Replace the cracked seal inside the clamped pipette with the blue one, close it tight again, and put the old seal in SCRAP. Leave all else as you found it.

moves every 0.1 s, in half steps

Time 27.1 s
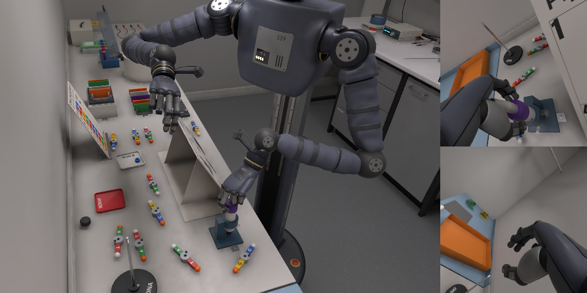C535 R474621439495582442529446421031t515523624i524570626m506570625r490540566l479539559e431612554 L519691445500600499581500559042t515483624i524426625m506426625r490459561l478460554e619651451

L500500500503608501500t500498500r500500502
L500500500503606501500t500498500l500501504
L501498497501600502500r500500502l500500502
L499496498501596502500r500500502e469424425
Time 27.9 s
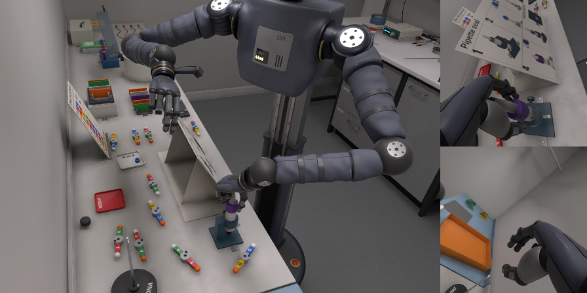C535 R474621439495582442529446421031t515523624i524570626m506570625r490540566l479539559e431612554 L520691445500600499565499424039t515480625i524426625m507426625r490459565l479461560e609623421

L499498503501610502500
L498498501501610502500
L500500500500610500500e393488499
L500500500499612498500
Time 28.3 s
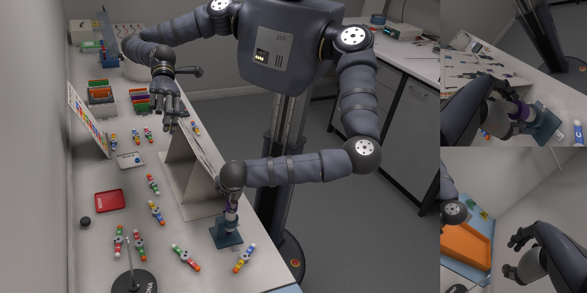C535 R474621439495582443529446421031t515523624i524570626m506570625r490540566l479539559e431612554 L520691445499600500490500401039t515480625i524426625m507426625r490459565l479461560e589622420

L499498498499612498500e396474506
L500500500499612498500
L500500500499610498500
L500500500497610499500e432478517
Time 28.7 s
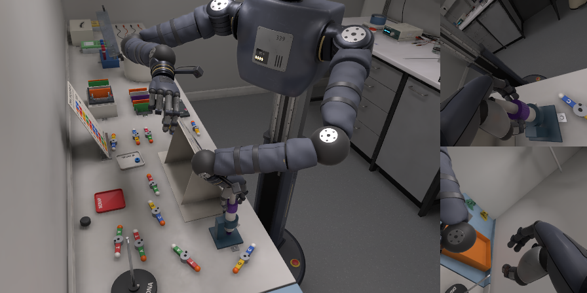C535 R473621439495582442529446421031t515523624i524570626m506570625r490540566l479539559e431612554 L519691445499600501420500440039t515480625i524426625m507426625r490459565l479461560e570618422

L500498500497610499500
L500498500497612499500
L500500500499598498500
L500500500499554498500
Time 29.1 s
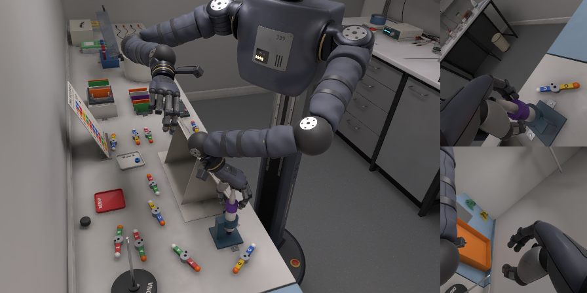C535 R473621439495582442529446421031t515523624i524570626m506570625r490540566l479539559e431612554 L519691445500600500401500516039t515480625i524426625m507426625r490459565l479461560e561613424

L500500500500516500500
hold
hold
L500500500500496500500t500494500i500505500m500506500
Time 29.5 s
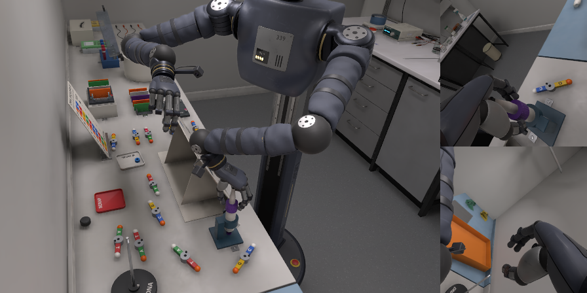C535 R474621439495582442529446421031t515523624i524570626m506570625r490540566l479539559e431612554 L519691445500600500403500523039t515480625i524426625m507426625r490459565l479461560e560613425

L500500500500494500500i500506500
L501500502500486500500t501488498i499505500m500505499r500500499l500500499
L501500502500472500500t502475492i498511497m499511496r500500497l500500498
L500500500500438500500t504461483i497517494m499518492l501500497e512510497
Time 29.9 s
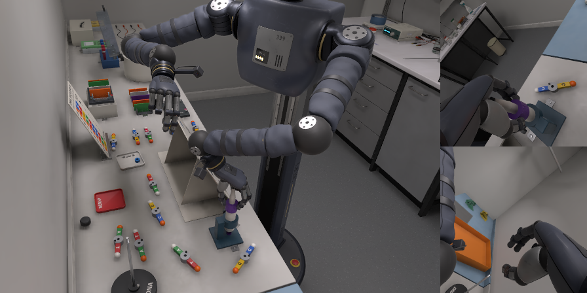C535 R473621439495582442529446421031t515523624i524570626m506570625r490540566l479539559e431612554 L519691445500600500401500512030t516475624i524431625m507430625r490459564l479461559e561614425

L500500500500408500500t504460482i498519494m499519492r500500497
L503498501500392500500t504460482i498520494m499521492r500500497l501499497
L504498502500390500500t503467487i498518495m499518493
L501500502501390502500t502470489i498515496m499516494r500500497l500500498e565516483
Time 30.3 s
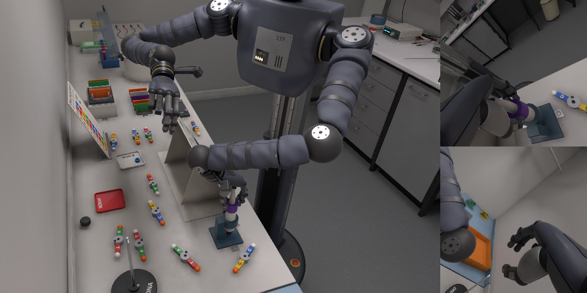C535 R473621439495582442529446421031t515523624i524570626m506570625r490540566l479539559e431612554 L519691445500600500419500441028t516474624i524432625m506431625r490459561l479460555e569618423

L501500502501390502500t503465486i498517495m500518493r500499497l500500498
L501500502500390500500t503462483i498519494m500519492l500500498
L499500503500390500500t503465486i498517495m500517493r500499497l500499498
L499500503500390500500t502470489i497514496m499515494l500499498e603508492
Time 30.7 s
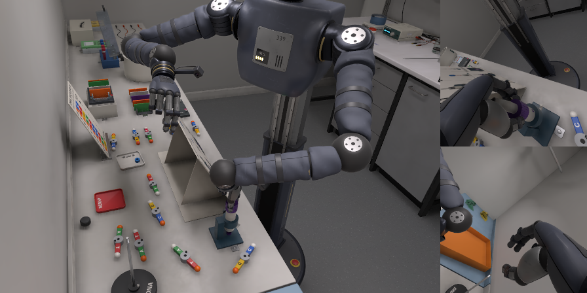C535 R474621439495582442529446421031t515523624i524570626m506570625r490540566l479539559e431612554 L520691445501600500489500401028t515474624i525432625m507430625r490459558l479460553e587622420

L499500503499390503500t503466486i497516495m499517493r500499498
L498500501498390501500t502470489i497514496m499515494l500499499
L498500501500392500500i498514496r500499499l500499499
L498500501501398502500t502471490m500514495e580508519
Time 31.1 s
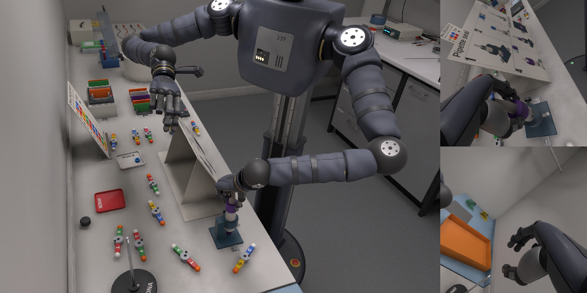C535 R474621439495582442529446421031t515523624i524570626m506570625r490540566l479539559e431612554 L520691445501600500565499424028t515474624i524432625m506431625r490458556l478459551e608622420

L497500502501404502500t503469488m500515494e571538539
L497500502501406502500t502471489m500514495e563572566
L498502501500402500500t503466487i498515496m499516494e548586583
L498502501499398498500t504461483i498518494m499519492
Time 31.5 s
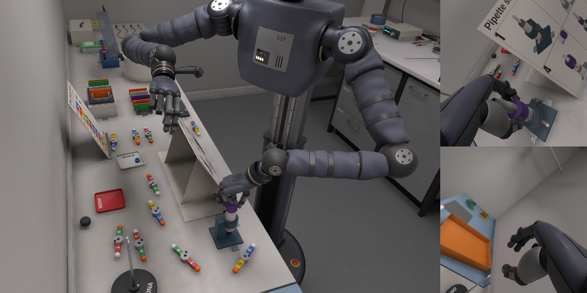C535 R474621439495582443529446421031t515523624i524570626m506570625r490540566l479539559e431612554 L520691445500600501599500485028t514475624i524432625m507430625r490457556l478458551e622635432

L497502499499392498500t505459481i498519493m499520491
L496502498497388499500
L498502497497388499500
L498500497499388498500
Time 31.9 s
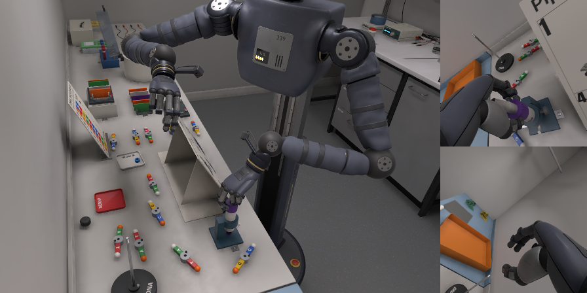C535 R474621439495582442529446421031t515523624i524570626m506570625r490540566l479539559e431612554 L519691445499600500579500561027t514474624i525433625m507431625r490457556l478458551e619652452

L499502498499388498500
L501502497499388498500t507460482i496517494m498520492
L501500497501388497500e393534585
L502500499501408497500t507461483i497517495m498519492
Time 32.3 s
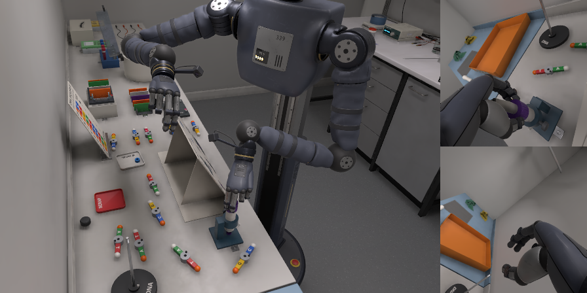C535 R473621439495582442529446421031t515523624i524570626m506570625r490540566l479539559e431612554 L519691445499600501508499600028t515474624i524432625m507431625r490457556l478458551e601663473

L500502500498452497500t504467487i498514496m499516494r500499500
Lt504468488m499515494
L502500499t503471489i498513496m500514495
Lt504467487i498515495m500516494
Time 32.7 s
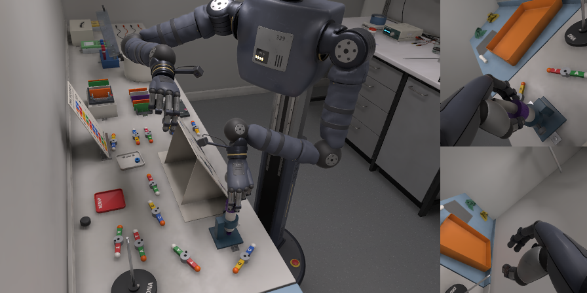C535 R474621439495582442529446421031t515523624i524570626m506570625r490540566l479539559e431612554 L519691445500600500487500599028t516475624i523432625m506431625r490457556l478458551e594664477

Lt501481495i499509498m500509497
L502500499500504500500t500498500i500501500m500501500
L502500499500510500500t500501500i500499500m499499500
L500500500500518500500t500502500i500497500m500497500
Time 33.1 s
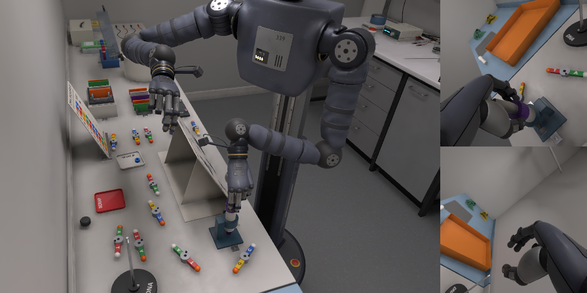C535 R473621439495582442529446421031t515523624i524570626m506570625r490540566l479539559e431612554 L519691445500600500490500599031t516477625i524431625m506430625r490457556l478458551e595664477

L500500500502540499500t499502500i500496500m500496500
L500500500502576499500t499506499i500495500m500495500r500501502l500501501e573484440
L502500499500602500500t498505499i500497500m500497500r500502504l500501504
L502500499501610502500t499502500i500499500m501500500r500504505l500501503
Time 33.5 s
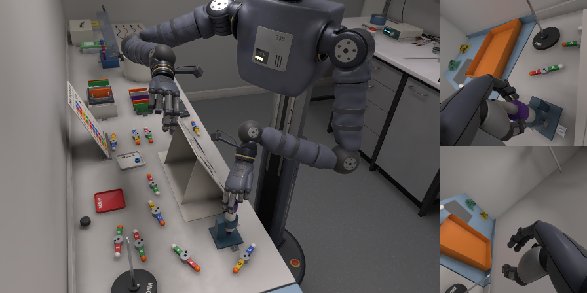C535 R473621439495582442529446421031t515523624i524570626m506570625r490540566l479539559e431612554 L519691445501600500539500592041t516482624i524426625m506425625r490458557l478459552e608660466

L501500502501612502500t499499500i500501500m500501500r500502506l501501505e585436400
L499498503501612502500r500500504
L498500501503610501500r500499503l500500503
L498500501503608501500t500499500r500500502l500500502
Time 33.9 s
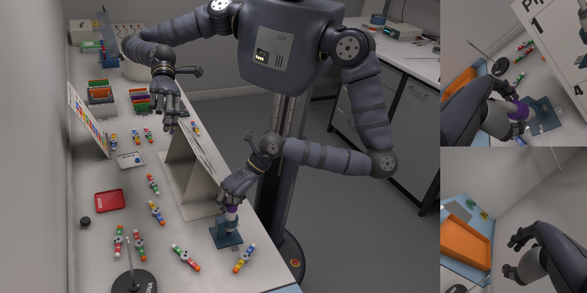C535 R474621439495582442529446421031t515523624i524570626m506570625r490540566l479539559e431612554 L519691445501600499594499534039t515481624i524427625m506426625r490459563l478460557e622646444

L502498499503606501500r500500502l500500502
L502498499502602503500r500500502
L499498498502598503500e460420421
L499498498503596501500l501501501e440424427
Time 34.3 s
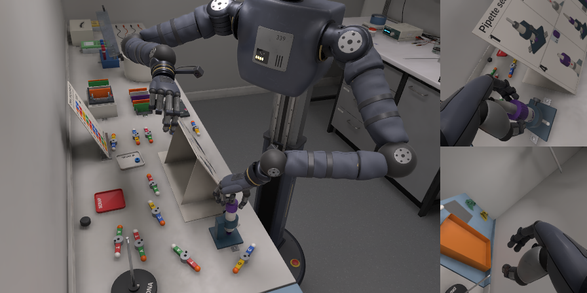C535 R474621439495582442529446421031t515523624i524570626m506570625r490540566l479539559e431612554 L520691446500600499591500460039t515480624i524427625m506426625r490459565l478460559e618629427

L499498496502596499500
L497498499502600499500
L498498501503606501500
L499498503503610501500
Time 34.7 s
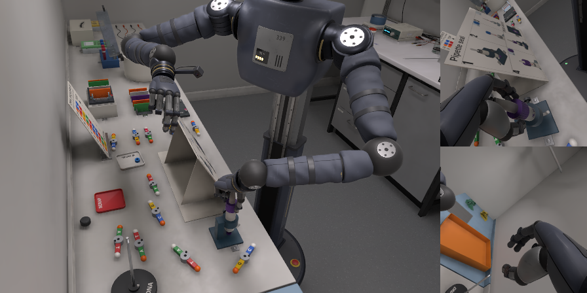C535 R473621439495582443529446421031t515523624i524570626m506570625r490540566l479539559e431612554 L520691445500600500540500408039t515480624i524427625m506426625r490460566l479461560e602624420

L499498503500612500500e394490496
L498498501500612500500
L498500501499612498500e395476505
L498500501499610498500
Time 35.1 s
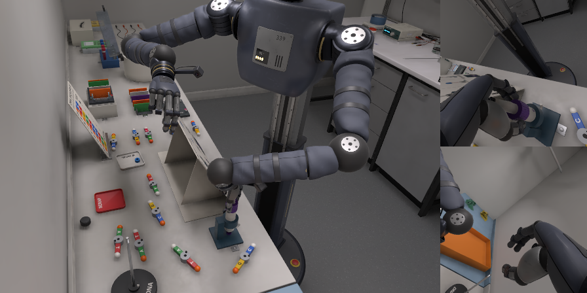C535 R473621439495582443529446421031t515523624i524570626m506570625r490540566l479539559e431612554 L519691445499600500459500409039t515480624i524427625m506426625r490460566l479461560e581621421

L500498500499610498500e413476514
L502498499499612498500
L501498497497612499500
L500500500497610499500e450476512
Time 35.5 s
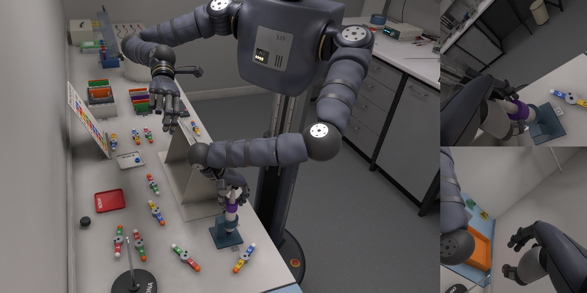C535 R473621439495582442529446421031t515523624i524570626m506570625r490540566l479539559e431612554 L519691445499600500405500468039t515480624i524427625m506426625r490460566l479461560e565616424

L499500503499608498500
L500500500499578498500
L500500500500534500500
hold
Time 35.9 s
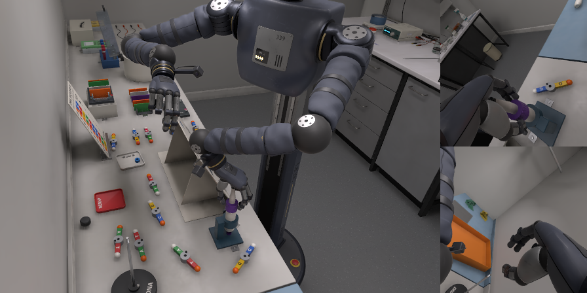C535 R473621439495582442529446421031t515523624i524570626m506570625r490540566l479539559e431612554 L519691445500600500403500523039t515480624i524427625m506426625r490460566l479461560e560613424

hold
L500500500500496500500t500499500i500501500m500501500
L500500500500492500500t500491500i500509500m500509500
L500500500500484500500t500496500i500501500m500502500
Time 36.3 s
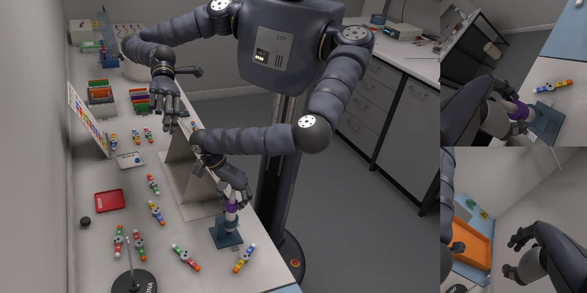C535 R473621439495582442529446421031t515523624i524570626m506570625r490540566l479539559e431612554 L519691445500600500402500521035t515479624i524429625m506428625r490460566l479461560e560613424

L501500502500472500500t501482496i499508498m500508497r500500498l500499498
L501500502500442500500t504468489i498514496m500514494r500500497l500500497
L500500500500410500500t505460483i497520494m499519492e519500489
L502500499500394500500r500500497l501500497
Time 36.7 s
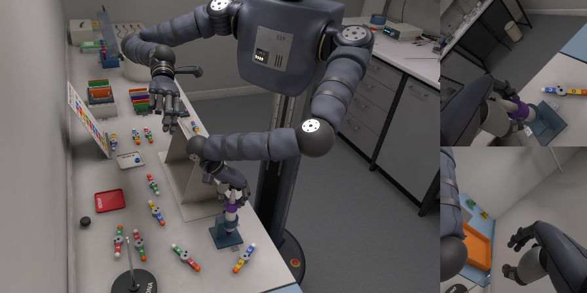C535 R473621439495582442529446421031t515523624i524570626m506570625r490540566l479539559e431612554 L519691445500600500402500479028t515474624i524431625m506431624r490460563l479461557e563614424

L503500501500392500500t505460482i497522493m500519492r500500497e550508481
L501500502501392502500l501499498
L501500502501392502500m500519493r500500497l500500498
L501500502500392500500l500500498
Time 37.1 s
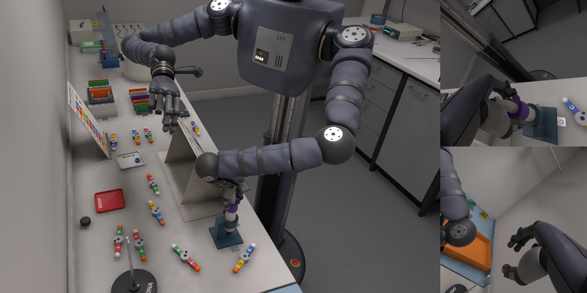C535 R474621439495582442529446421031t515523624i524570626m506570625r490540566l479539559e431612554 L519691445500600500448500415027t515474624i524431625m506431624r491460560l479460554e576617420

L501500502500392500500
L501500502501392502500i497521493r499499498l500499498
L501500502501392502500
L499500503498392501500t504461483m501518493r500499498e597498501
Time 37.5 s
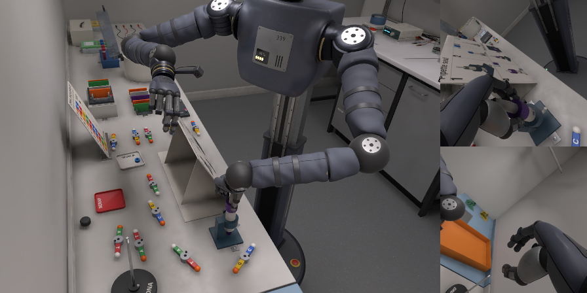C535 R474621439495582442529446421031t515523624i524570626m506570625r490540566l479539559e431612554 L520691445500600500526500403027t515474624i524431625m505432625r490459558l479460552e597621418

L498502501498394501500
L498502501500402500500t504462484i497520494r500499499l500499499
L499502503500410500500e564516520
L499502503500412500500t504463484i497519494m499517493r499499499e562550543
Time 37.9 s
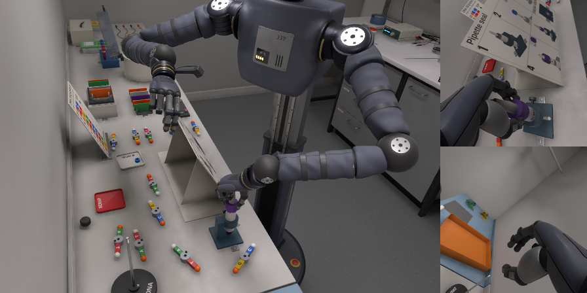C535 R474621439495582442529446421031t515523624i524570626m506570625r490540566l479539559e431612554 L520691445501600500584499446027t514474624i524432625m506432625r490458557l478459551e614621420

L499502503500412500500t505464485r499499499e556578566
L498502501500410500500t505465485i497518494m500516493e540582574
L498502501500404500500t505465486m500516494
L497502499497398499500
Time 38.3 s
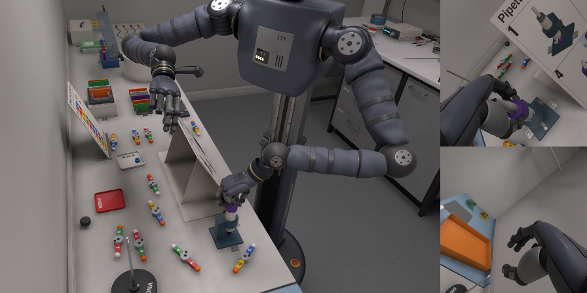C535 R474621439495582442529446421031t515523624i524570626m506570625r490540566l479539559e431612554 L520690445500600501599500510027t514474624i524432625m506432625r489457556l478458551e623636435

L497502499497392499500
L499502498499390498500
L499502498499390498500e434578592
L499502498499390498500
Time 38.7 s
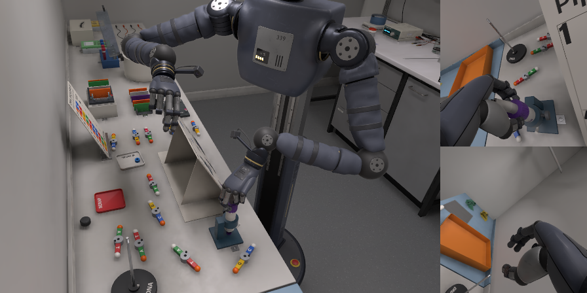C535 R474621439495582442529446421031t515523624i524570626m506570625r490540566l479539559e431612554 L519690445499600501562500578027t515474624i523432625m505432625r489457556l478458551e615654454

L499502498499390498500
L499502498499396496500e399538579
L500500500499424496500
L500498500499456496500
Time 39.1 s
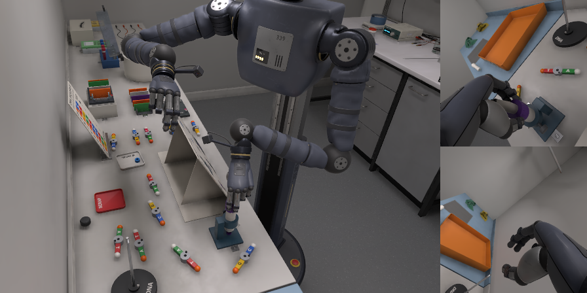C535 R473621439495582442529446421031t515523624i524570626m506570625r490540566l479539559e431612554 L519690445499600500496500600027t515474624i523432625m505432625r489457556l478458551e598662470

L500498500501480497500
hold
hold
hold
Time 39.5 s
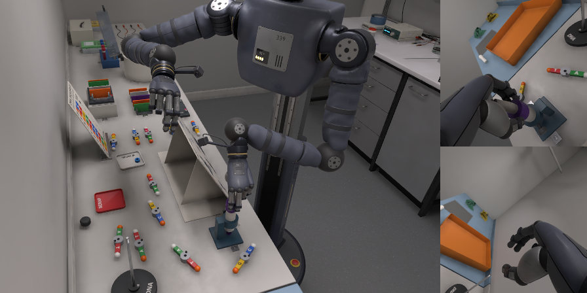C535 R474621439495582442529446421031t515523624i524570626m506570625r490540566l479539559e431612554 L519690445500600500487500599027t515474624i523432625m505432625r489457556l478458551e595663472

L500500500500502500500t503473491i499514496m501512496
L500500500500506500500t501491498i500505499m500504499
L500500500500514500500t500501500i500499500m500499500
L502500499500526500500t500502500i499498500m499498500
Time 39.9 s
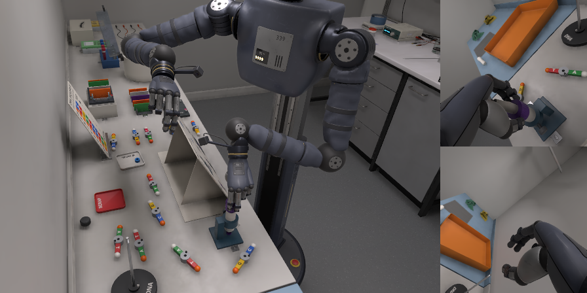C535 R473621439495582442529446421031t515523624i524570626m506570625r490540566l479539559e431612554 L519690445500600500492500600030t515476624i524431625m505431625r489457556l478458551e596662471

L502500499500548500500t500503500i499497500m500497500e547488462
L500498500500566500500t500503500i499496500m500496500
L500488500500558500500
L501478502500540500500t500502500i500499500m500500499r500500501
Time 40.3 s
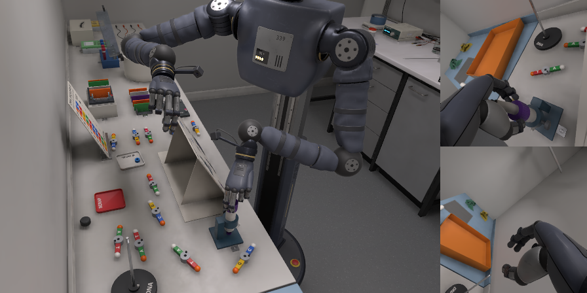C535 R474621439495582442529446421031t515523624i524570626m506570625r490540566l479539559e431612554 L519689445501600500531500595037t515479624i523427625m505427625r489457556l478458551e606659462

L501476502501526502500t500502500i500501500m500501500r500501502l500501502
L500480500501518502500t500501500i501501500m501501500r500501504l500501503
L500488500500510500500t501500500r501503504l501503504
Lt501499500r500501506l501501505
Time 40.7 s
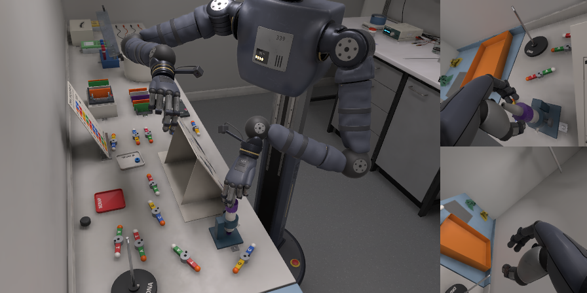C535 R473621439495582442529446421031t515523624i524570626m506570625r490540566l479539559e431612554 L519685445500600500545500589038t515481624i524427625m506428625r490459560l478460554e609657458

hold
L500502500t500499500l500500503
Lt500496500i500504500m500504500r500500503l500500503
Lt500495500i500505500
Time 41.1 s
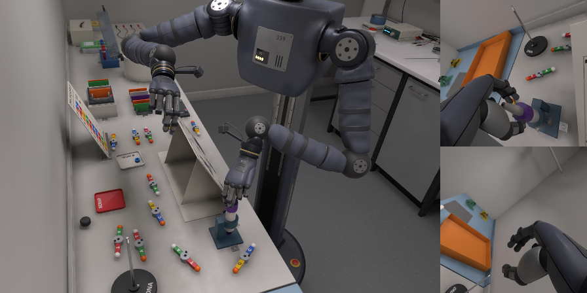C535 R474621439495582442529446421031t515523624i524570626m506570625r490540566l479539559e431612554 L519685445500600500545500589036t515479624i524428625m506429625r490460564l478461558e609657458

Lt500495500i500505500m500504500
Lt500496500i500505500m501504500
Lt500496500i500505500m501504500
Lt500496500i500505500m500505500
